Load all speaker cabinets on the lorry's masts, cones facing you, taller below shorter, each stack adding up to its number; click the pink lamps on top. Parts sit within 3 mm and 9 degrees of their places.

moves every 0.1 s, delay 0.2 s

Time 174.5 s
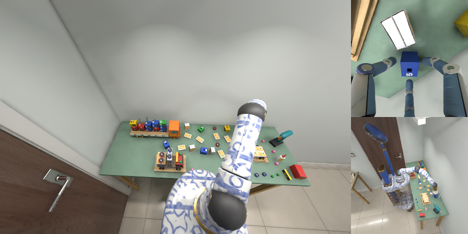C549 R638692378517598511489490599064t500459647i535520646m465520646e574587327

R499491500
hold
hold
R500495500
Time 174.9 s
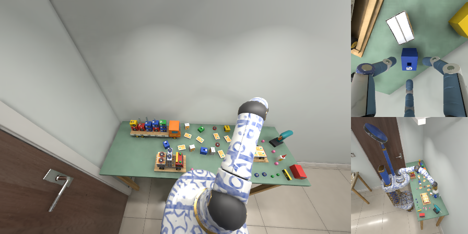C549 R638688378517598512489490599064t500459647i535520646m465520646e574584326

R500489499
R500479499
R500472500t500502499i499499500m502499500
R500476500499496501500t500505499i496498500m505497500
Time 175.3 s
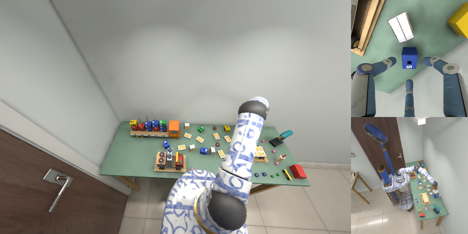C549 R638686378517598511489490599064t500459647i535520646m465520646e573583325

R501485500498491503500t500502500i499499500m501499500
R502494499495482505500t500504499i495497499m505497499
R502498499493475507500t500499500i501501500m499501500
R502500499492473507500
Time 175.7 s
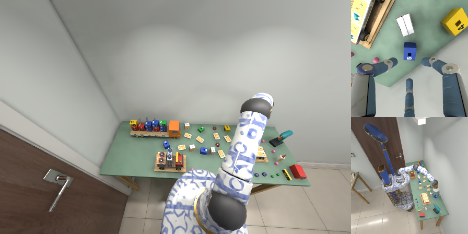C549 R638676378514598511483491598058t500463646i532519646m468518646e574579323

R502500499492475506500
R501500499494483504500
R500501500497491502500
hold
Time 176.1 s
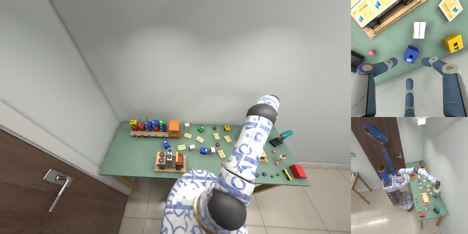C549 R638676377502600503449498586059t500462646i533519646m468519646e581586322

R500500500500499500500
hold
hold
hold
